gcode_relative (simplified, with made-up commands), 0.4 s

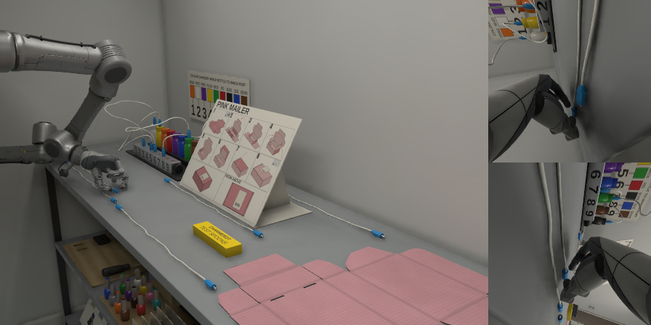R 458 -149 864, 5 -84 -54, 100 5 0, 11, tips 17 31 122, 18 69 123, 7 47 80, -11 43 71. L 445 371 864, -1 84 -54, -100 -1 0, 10, tips 17 -32 122, 18 -70 123, 7 -47 80, -11 -44 71. Base. Camera -3 -1570 1361, 53 80 -28, 83 -55 -1

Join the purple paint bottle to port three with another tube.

T1 G91 G1 X-0.1 Y-0.1 Z-9.7 A-0.9 B-0.2 C0.4 S10.7
T1 M100 (index) 0.1 0.9 0.6
T2 G91 G1 X-0.7 Y0.1 Z-10.9 A0.9 B0.0 C0.0 S10.4
